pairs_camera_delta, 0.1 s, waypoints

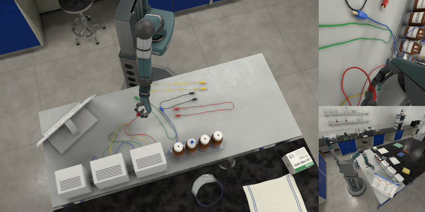R -129 58 2027, -65 64 41, 71 71 2, 2, tips 19 33 107, 18 55 110, 6 45 62. Base. Camera 1943, -3 -41 -91

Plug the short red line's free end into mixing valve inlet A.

position x=+17 y=-25 z=+44 rotation rx=-3.7 ry=+12.5 rz=+3.7 grip=-2 thumb thumb_x=+1 thumb_y=+19 thumb_z=-12 index index_x=+6 index_y=-23 index_z=-18 middle middle_x=+0 middle_y=+0 middle_z=+0 | base forward=+0 left=+0 turn_left=+0.0
